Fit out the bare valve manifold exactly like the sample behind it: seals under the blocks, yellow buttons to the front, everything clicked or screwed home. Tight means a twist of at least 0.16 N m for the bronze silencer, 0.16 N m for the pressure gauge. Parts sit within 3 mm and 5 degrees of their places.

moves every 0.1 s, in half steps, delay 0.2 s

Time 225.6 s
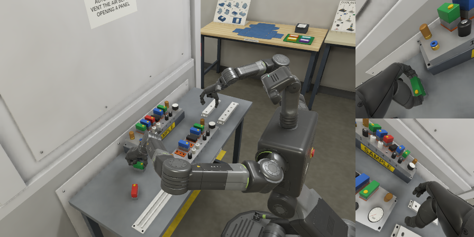C537 R532709566499600500415500552065t515507624i524586625m506587625r490540566l479539560e628662584 L437734478500600500593501462049t515485624i524421625m506421625r490460563l479461557e488665397

L503474499i498526494r500500497
L503468499r500500497l500500498
L501472498
L501478498r500499497l500500498
L501488498
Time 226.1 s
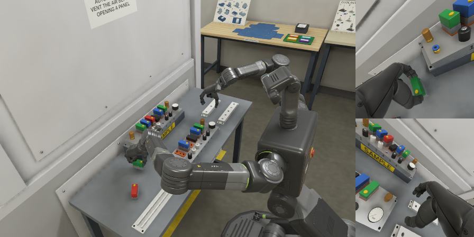C537 R532709566499600500415500552065t515507624i524586625m506587625r490540566l479539560e628662584 L437728478499600501593501462049t515485624i524421625m506421625r490460559l479460553e489663396

hold
Lr499499499l500499499
hold
L503496499
L510490502r500498499l500499499
L525480507500502500500
L551466514500504500500
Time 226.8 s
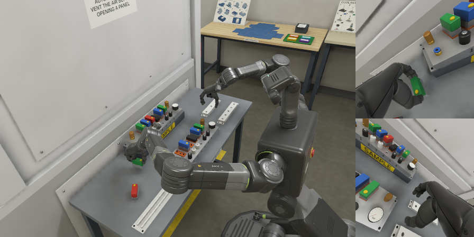C537 R532709566499600500415500552065t515507624i524586625m506587625r490540566l479539560e628662584 L437727478500600500593501462049t515485624i524421625m506421625r490458556l478459551e489663396

L573452523500506500500e511470496
L589446527500510500500e513462501
L596446531500510500500
L600450532500510500500
L602462531498512499500
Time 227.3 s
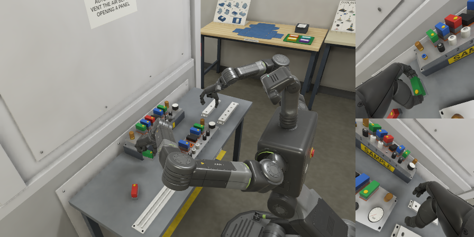C537 R532708566499600500415500552065t515507624i524586625m506587625r490540566l479539560e628662584 L455716484499600501590501457049t515485624i524421625m506421625r490457556l478458551e492655395

L602476531499512497500e509472524
L606496533501512498500e508474530
L600514531500510500500
L587530527500508500500
L562538519
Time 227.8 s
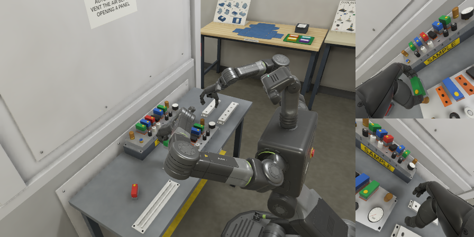C537 R532709566499600499415500552065t515507624i524586625m506587625r490540566l479539560e628662584 L481713493499600500586501448049t515485624i524421625m506421625r490457556l478458551e494649402

L532540508
L509528500
L502512496t504452482m500524493
hold
hold
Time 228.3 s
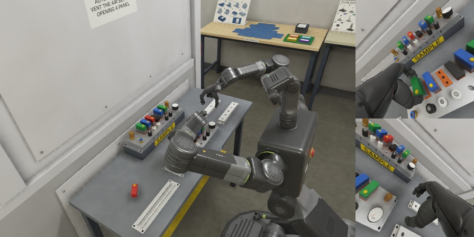C537 R532709566499600499415500552065t515507624i524586625m506587625r490540566l479539560e628662584 L489721495500600500585501447049t515485624i524421625m506421625r490457556l478458551e492651407

hold
L498502499
L496508498498498499500
L498512499
L501510498
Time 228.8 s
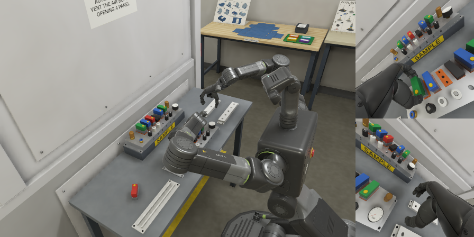C537 R532709566499600500415500552065t515507624i524586625m506587625r490540566l479539560e628662584 L489722495500600500585500447049t514485624i524421625m508420625r490457556l478458551e492651407

L501510498
L501510498
L501514498
L501514498e498502504
L502518496e498506505
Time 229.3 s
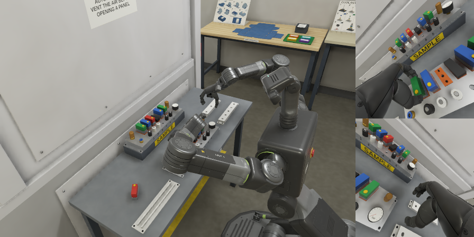C537 R532709566499600500415500552065t515507624i524586625m506587625r490540566l479539560e628662584 L489725495500600500585500447049t514485624i524421625m508420625r490457556l478458551e491653408

L502524496t507452482m498525492e496508505
L502528496e495512506
L500530496e495514506
L500530496499500497500e495516506
L500528496e496512505
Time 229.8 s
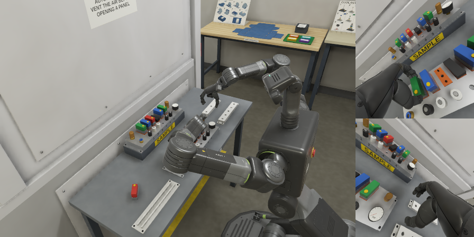C537 R533709566499600500415500552065t515507624i524586625m506587625r490540566l479539560e627662584 L489725496499600501585501447049t513485624i524421625m507421625r490457556l478458551e491653409

L500520496
L500510496
L502500496
L502490496
L502490496
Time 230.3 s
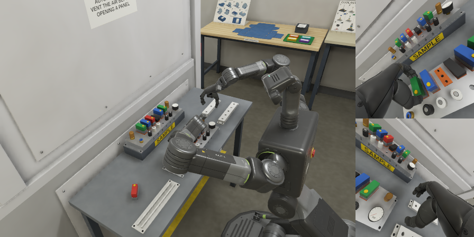C537 R532709566499600499415500552065t515507624i524586625m506587625r490540566l479539560e627662584 L489725495500600500585500447049t514485624i524421625m507421625r490457556l478458551e491653408

hold
hold
hold
Lt505452482
Lt502474495i499513498m499513497
L501494498t501500500i500501500m500501500
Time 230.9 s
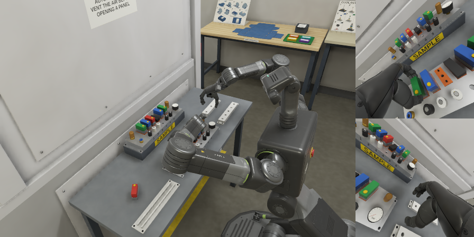C537 R532709567499600499415500552065t515507624i524586625m506587625r490540566l479539560e628662584 L489725495500600500585500447050t514486624i524421625m507420625r490457556l478458551e491653408

Lt500501500i500499500m500499500
Lt500501500i500498500m500498500
R501498498 Lt500501500i500498500m500498500
L502498496t500502500i500498500m500498500
L501490498t501508499i500492500m500492500r500502504l500501503
L501474498t501507500i499492500m500492500r500501503
L498460495t501504500i499495500m499495500r500502507l501502506
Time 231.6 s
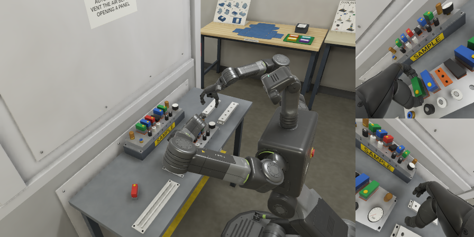C537 R532709566499600499415500552065t515507624i524586625m506587625r490540566l479539560e628662584 L489724495500600500585500447057t514489624i524418625m507417625r490457556l478458551e492652408

L493450486500498500500t500499500i499500500m499500500r500500504l500501503e512476479
L477458469500480500500t500501500i500499500m500499500r500500504e513478477
L455480449500450500500i500499500m501500500r500500502l500500502e509484484
L440502433500424500500i500499500m500499500r500500502e503494497
L434506428500412500500r500500502e502496505
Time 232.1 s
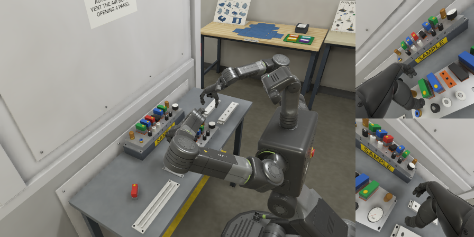C537 R532709566499600499415500552065t515507624i524586625m506587625r490540566l479539560e628662584 L485715492500600500589500455069t515495624i524411625m506411625r490459563l478460556e494648403

L433510425498408499500m499500500r500500502l501500502e499500511
L434512424498408499500r500501501e498504514
L435512426497410501500r500501501
L434514424497408501500
L433514425497408501500
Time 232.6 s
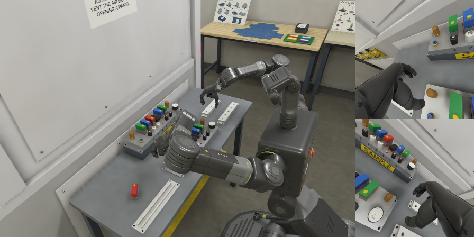C537 R532709567499600499415500552065t515507624i524586625m506587625r490540566l479539560e628662584 L469717474501600501596499529071t515496624i524410625m506410625r490459566l479460559e494648404

L433516425499410502500e489522515
L433516425499410502500e490522513
L434516424500410500500e486530516
L437514427498414499500e487532518
L437516427498418499500
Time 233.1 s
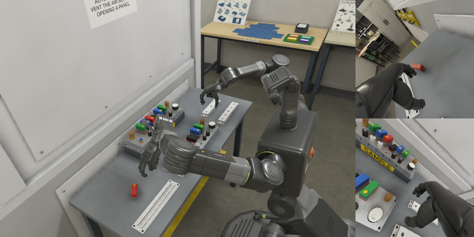C537 R532708566499600500415500552065t515507624i524586625m506587625r490540566l479539560e628662584 L451721455500600500546499589071t515496624i524410625m506410625r490460566l479460559e491654407

L445512437499438502500
L457510450499468502500
L475504469
L491500485
L500498496
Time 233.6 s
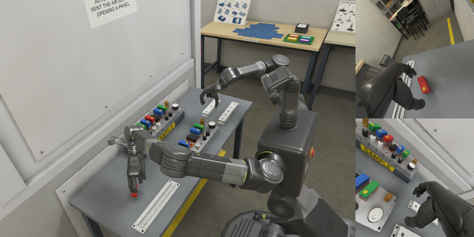C537 R532709566499600500415500552065t515507624i524586625m506587625r490540566l479539560e628662584 L438725440501600500496500600071t515496624i524410625m506410625r490460566l479460559e488661409

hold
hold
L502506501499500502500
L502514501
L502528501
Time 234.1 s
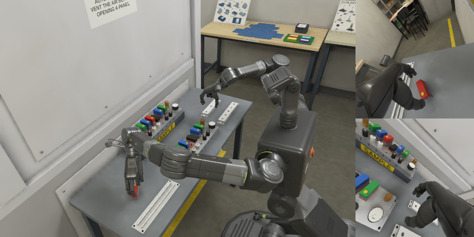C537 R532709566499600500415500552065t515507624i524586625m506587625r490540566l479539560e628662584 L437726439500600500496500600071t515496624i524410625m506410625r490460566l479460559e488661409

L501538498t500496500i500503500m500503500
L501534498t500491500i500508500m500508500
L501522498t500487500i500512500m500512500
Lt500488500i500512500m500512500
Lt500499500i500512500m500512500
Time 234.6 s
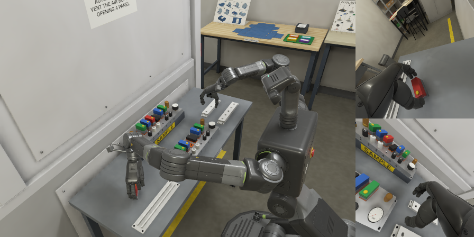C537 R532709566499600500415500552065t515507624i524586625m506587625r490540566l479539560e628662584 L437733439500600500496500600056t515489624i524418625m506417625r490460566l479460559e487665409

Lt501492499i500503499m500503499
Lt502472495i499510498m500510497r500500497l500500498
Lt504452486i498516496m500515494
Lt505451484i498522496m500520493r500500497l501500497
L503490499t505451482i498525494m499524492r500500497
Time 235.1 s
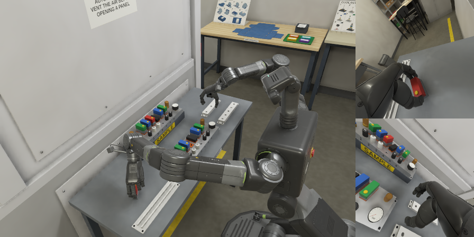C537 R532709566499600500415500552065t515507624i524586625m506587625r490540566l479539560e628662584 L437734439500600500496500600050t515486624i524421625m506421625r490460564l479460558e487665409

L503482497i498526494m499525492r500500497l501500498
L503474499r500500497l500500498
L503470499r500500497l500500498e504484500
L503472499e506484501
L503478499r500499497l500499498e505486502
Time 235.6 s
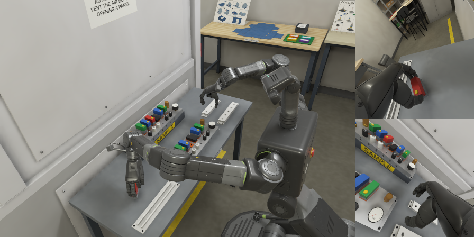C537 R532709566499600500415500552065t515507624i524586625m506587625r490540566l479539560e628662584 L437730439500600500496500600049t515485624i524421625m506421625r490460560l479460554e488663409

L500486500
L500492500
Lr499499499l500499498
hold
hold
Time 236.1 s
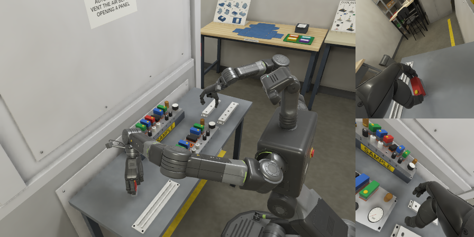C537 R532709566499600500415500552065t515507624i524586625m506587625r490540566l479539560e628662584 L437727439500600500496500600049t515485624i524421625m506421625r490458557l478459551e488661409

L516492514500506500500r500499499
L530484531500516500500
L549472556499540502500
L562462570501562503500
L573458582500576500500e517456497
L574458582500580500500e517456506
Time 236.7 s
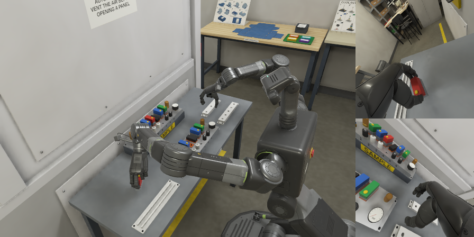C537 R532709566499600500415500552065t515507624i524586625m506587625r490540566l479539560e628662584 L445723449499600500521501598049t515485624i524421625m506421625r490458556l478459551e490657409

L574460584500582500500e518458508
L573462582500580500500e516466507
L574464584500580500500e516470509
L574466584500580500500e513474510
L574472584501582498500e510480511
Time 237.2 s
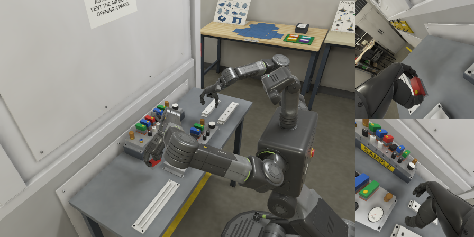C537 R532709566499600499415500552065t515507624i524586625m506587625r490540566l479539560e628662584 L464713471498600500580502560049t515485624i524421625m506421625r490458556l478459551e494647410

L575478585501584498500e508486512
L577486586500584500500e504494515
L575490585502584501500e503498517
L576494588501584498500e500502520
L574494584501580498500e497508525
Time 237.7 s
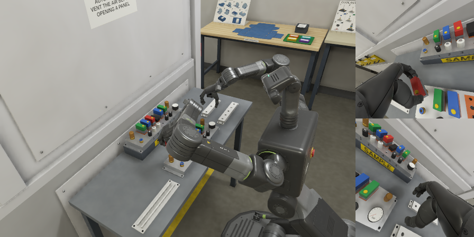C537 R532709566499600499415500552065t515507624i524586625m506587625r490540566l479539560e628662584 L483709493498600500600502491049t515485624i524421625m506421625r490458556l478459551e496643414

L569502580501562498500e498510539
L560514567503538499500e500512548
L539536544503518499500e499516546
L519554522
L505556504
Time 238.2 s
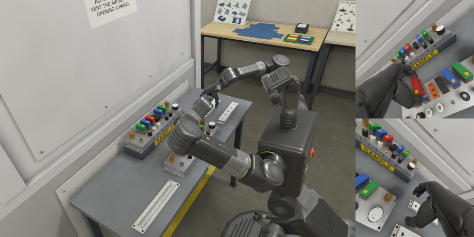C537 R532709567499600499415500552065t515507624i524586625m506587625r490540566l479539560e628662584 L498712511499600500585501448049t515485624i524421625m506421625r490458556l478459551e496645424

L499544497
L500522496
hold
hold
hold
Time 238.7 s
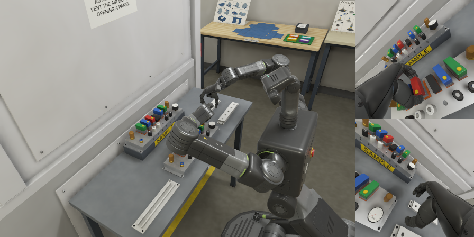C537 R532709567499600499415500552065t515507624i524586625m506587625r490540566l479539560e628662584 L499721512499600501585501447049t515485624i524421625m506421625r490458556l478459551e495650427

hold
L499498497
hold
L498498495
Lt506452482r500499500
hold
L501498498
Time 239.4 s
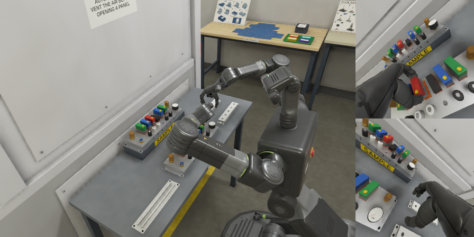C537 R532709567499600499415500552065t515507624i524586625m506587625r490540566l479539560e628662584 L499721512499600501585501447049t515485624i524421625m506421625r490458556l478459551e494650426

hold
hold
L503500499500502500500
L503504499498502499500
L503506499
L501508498
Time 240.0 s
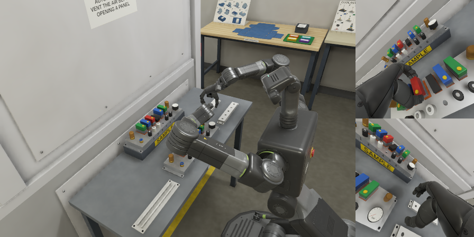C537 R532709567499600499415500552065t515507624i524586625m506587625r490540566l479539560e628662584 L499722512500600501585501447049t516485625i524421625m506421625r490457556l478459551e494650427

L501510498
L501512498
L501516498
L501514498
L500520496
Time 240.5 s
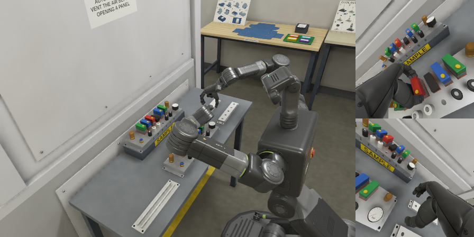C537 R532709567499600499415500552065t515507624i524586625m506587625r490540566l479539560e628662584 L499725513500600500585500447049t516485625i524421625m506421625r490457556l478459551e494652428

L500524496e498508505
L500528496e498508505
L499530497e496510505
L499530497e496516509
Le497512507
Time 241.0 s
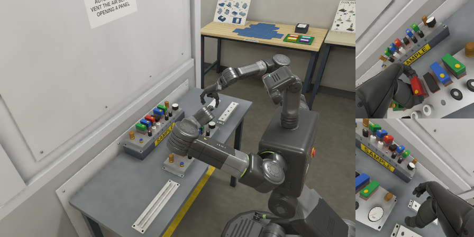C537 R533709566499600500415500552065t515507624i524586625m506587625r490540566l479539560e627662584 L499725513499600501585501447049t516486624i524422625m506422625r490457556l478459551e494652428

L500520496
L500510496
L500500496
L502492496
L502490496
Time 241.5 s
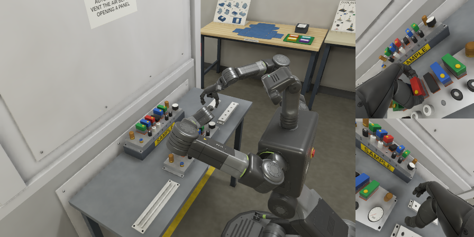C537 R532709567499600499415500552065t515507624i524586625m506587625r490540566l479539560e627662584 L499725513500600500585500447049t516486624i524422625m506422625r490457556l478459551e494652428

hold
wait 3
L501494498t501474495i499513498m500512497
Lt500501500i500501500m500501500
Li500499500m500499500
Lt500501500i500498500m500498500
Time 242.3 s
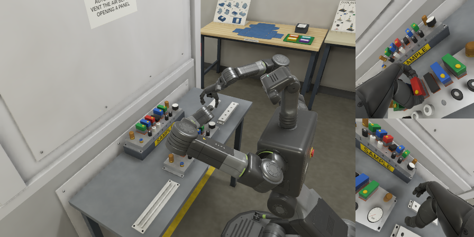C537 R532708567499600499415500552065t515507624i524586625m506587625r490540566l479539560e628662584 L499725512499600500585501447051t516487625i524421625m507421625r490457556l478459551e494652428

L502496496t500501500i500498500m500498500
L502494496t500502500i500498500m500498500
L500482496t500507499i500492500m500492500r500502503l500500502
L500468496t499506500i500492500m500492500r500503504l500501503
L493452486t499503500i499494500m500495500r500502507l501502506e506476477
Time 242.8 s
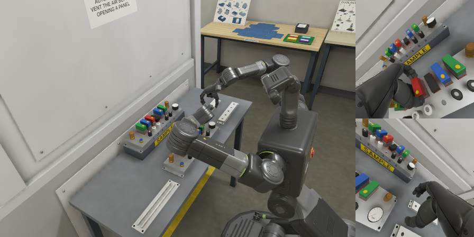C537 R532709567499600499415500552065t515507624i524586625m506587625r490540566l479539560e628662584 L499723512500600500585500447059t516491625i524417625m507417625r490457557l478459551e494651427

L486446474t499499500i499500500m499500500l500501503e505474460
L468456446i500503500m500502500r500500504e499482431
L453474419r500500502l500500502e491500408
L441484403t500499500i500501500r500500502l500500502e490512388
L437486397r500500502e497518382
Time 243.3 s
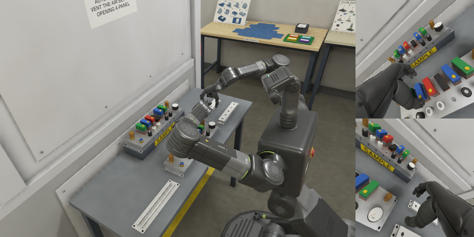C537 R532709567499600499415500552065t515507624i524586625m506587625r490540566l479539560e628662584 L493713503500600500585500447065t515493624i524414625m506413625r490460564l478460556e494647414

L436486394l500500502e505522383
L437486397e511528384
L440486400e518530394
L446488407
L457488430l501501501
